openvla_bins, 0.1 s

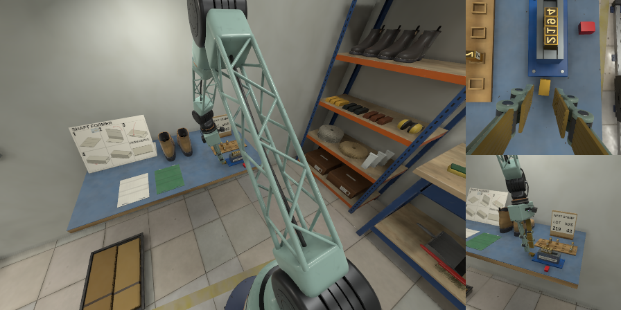R -82 18 1049, 23 69 69, 29 63 -72, 36. Camera 1600, 0 -76 -66

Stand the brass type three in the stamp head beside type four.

128 129 129 128 128 128 52
